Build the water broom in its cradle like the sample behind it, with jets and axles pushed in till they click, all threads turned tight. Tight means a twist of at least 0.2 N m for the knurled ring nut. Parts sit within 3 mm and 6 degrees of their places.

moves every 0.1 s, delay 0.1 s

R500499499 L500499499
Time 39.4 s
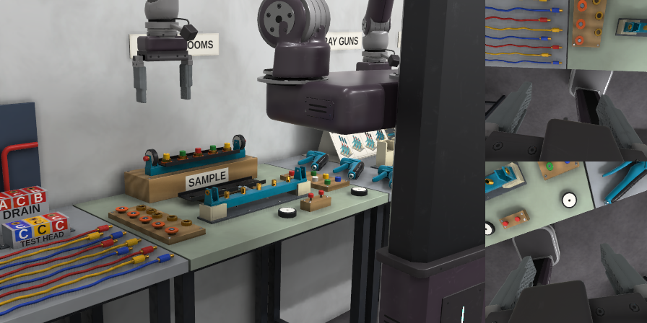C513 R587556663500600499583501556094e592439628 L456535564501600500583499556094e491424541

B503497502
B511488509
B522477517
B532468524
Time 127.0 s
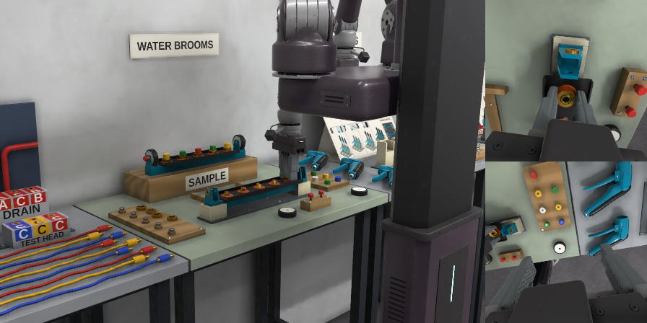C513 R573556706500600499573501568094e583438672 L530606668500600500558500418025e529492628

L501499498500514500500
L501499498500514500500
L500499498500514500500
L500499498500513500500
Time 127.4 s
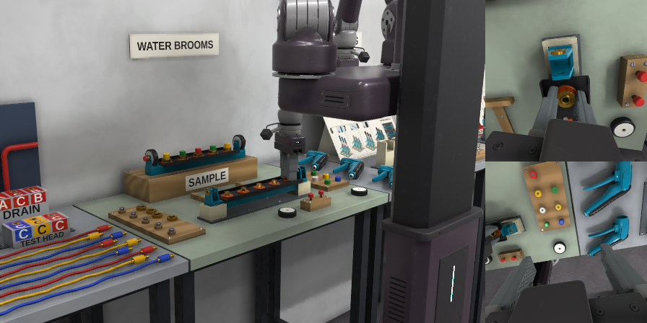C513 R573556706500600499573501568094e583438672 L530606669500600500539500408025e529492628

L500499498500513500500
L500499498500514500500
L500499498500514500500
L500499498500514500500
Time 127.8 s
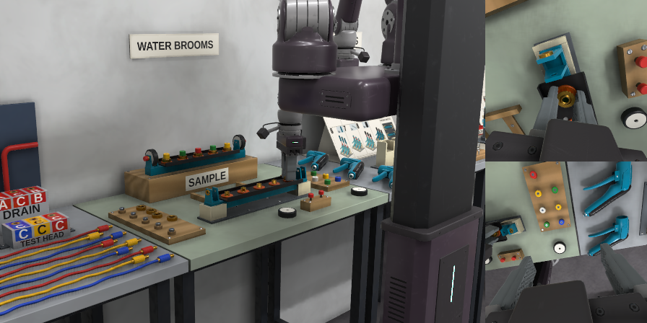C513 R573556706500600499573501568094e583438672 L530606669500600500521500402024e529492628

L501499498500514500500
L500499499500496500500
hold
hold
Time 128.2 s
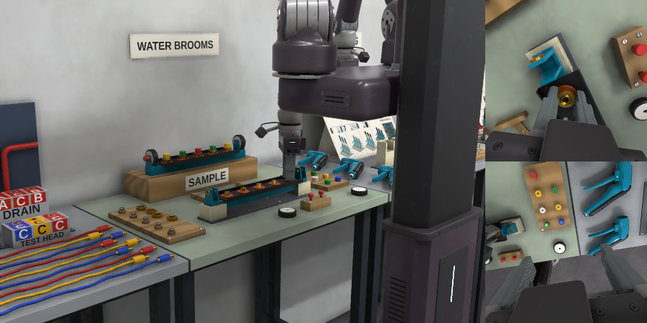C513 R573556706500600499573501568094e583438672 L530606669500600500516500401024e529492629

hold
hold
L500499498500505500500
L500499498500511500500
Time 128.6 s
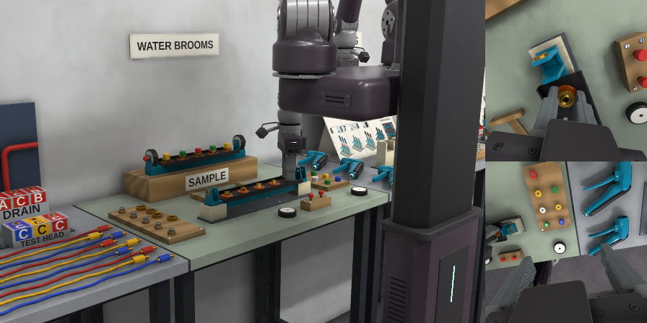C513 R573556706500600499573501568094e583438672 L530606669500600500515500401024e529492629

L500499498500510500500
hold
L500499499500503500500
hold
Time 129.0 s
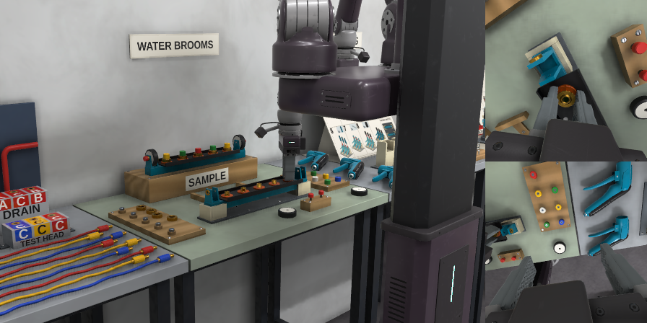C513 R573556706500600499573501568094e583438672 L530606668500600500508500400024e529492629

hold
L500499499501502500510
L500499499501501500509
L500499498500501500500
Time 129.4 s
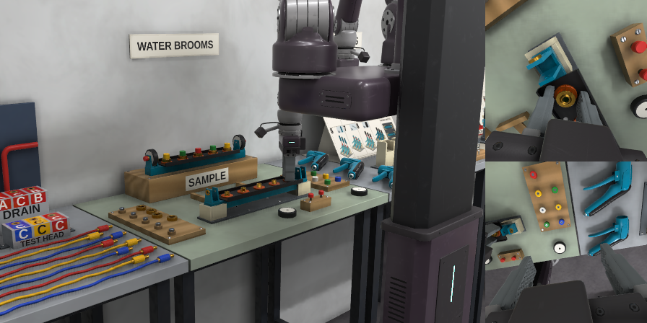C513 R573556706500600499573501568094e583438672 L530606669500600500507500400033e529492629

hold
L500498499
L500491499
L498483497500498500504
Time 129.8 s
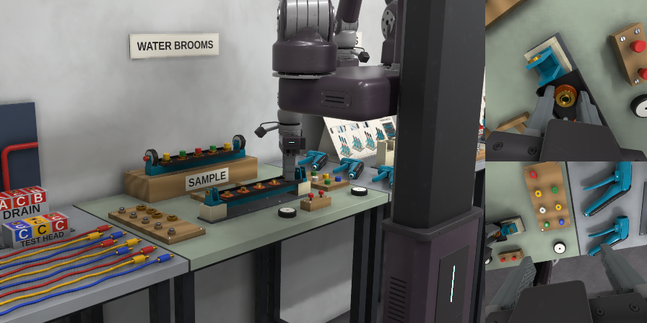C513 R573556706500600499573501568094e583438672 L530604668500600500506500400033e529490628

L488480489500489500500
L475482479500479500500
L465488470500471500500
L460494466500467500500
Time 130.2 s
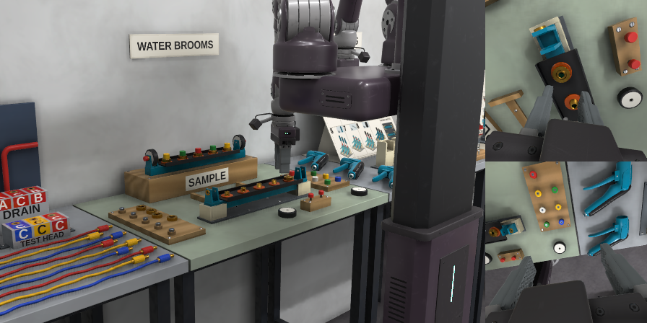C513 R573556706500600499573501568094e583438672 L521598661500600500532500405037e523481625

L458497464500465500500
L458497464500464500500
L458497464500464500500
L458497464499464500500
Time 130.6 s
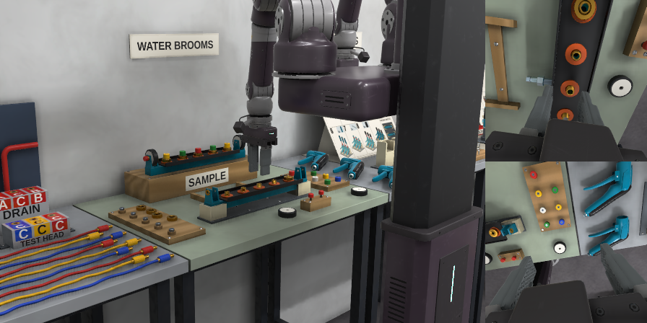C513 R573556706500600499573501568094e583438672 L504597647501600501574500433037e511476620

L458497465499464500500
L457497464500463500500
L457497464500464501500
L457498464499464501500
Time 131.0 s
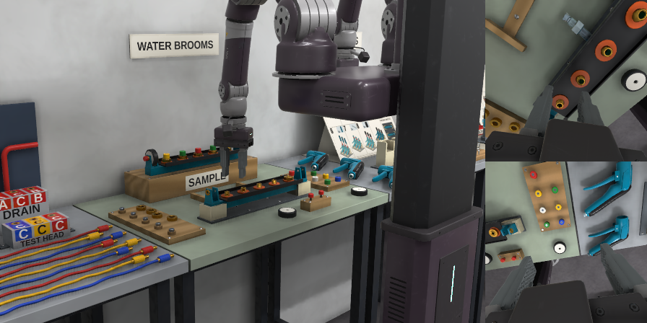C513 R573556706500600499573501568094e583438672 L486596633501600501598499479037e497473612

L458498464499464500500
L457497464500464500500
L457497464500464501500
L457498465500463501500
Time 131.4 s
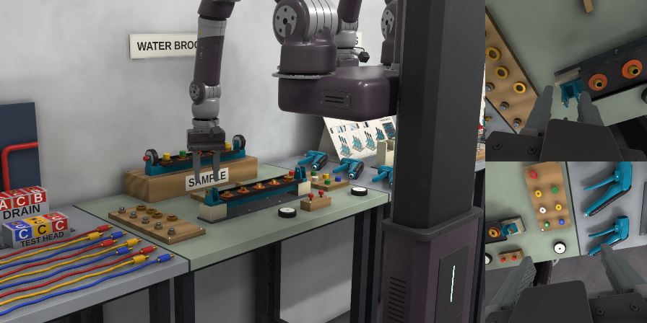C513 R573556706500600499573501568094e583438672 L469595619501600501596499529037e484472602

L460503466499463500500
L464509470499465500500
L475520478499478501500
L485528487500491501500
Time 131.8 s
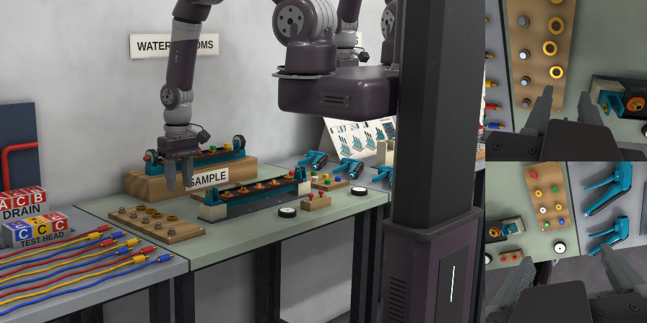C513 R573555706500600499573501568094e583438672 L454599607501600500573499568037e474476593

L494528494
L499520498
L501510499
L501503499
